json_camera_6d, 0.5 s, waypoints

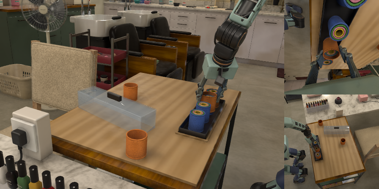R 244 9 988, -5 65 76, -100 -1 -6, 56. Base. Camera 443, 4 -93 -37
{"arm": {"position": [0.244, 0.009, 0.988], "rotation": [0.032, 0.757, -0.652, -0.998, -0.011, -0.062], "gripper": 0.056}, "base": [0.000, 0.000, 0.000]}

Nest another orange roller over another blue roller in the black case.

{"arm": {"position": [0.244, 0.021, 0.992], "rotation": [0.032, 0.757, -0.653, -0.998, -0.013, -0.064], "gripper": 0.047}, "base": [0.000, 0.000, 0.000]}
